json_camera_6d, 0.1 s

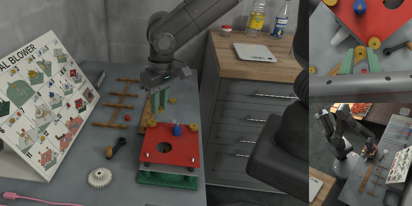R 13 12 675, -3 84 55, -72 36 -59, 24. Base. Camera 514, 3 -83 -55
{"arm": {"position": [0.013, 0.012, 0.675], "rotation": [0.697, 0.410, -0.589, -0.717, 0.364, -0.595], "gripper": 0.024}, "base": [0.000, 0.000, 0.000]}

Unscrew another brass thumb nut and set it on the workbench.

{"arm": {"position": [0.023, -0.019, 0.724], "rotation": [0.417, 0.514, -0.750, -0.908, 0.209, -0.362], "gripper": 0.000}, "base": [0.000, 0.000, 0.000]}
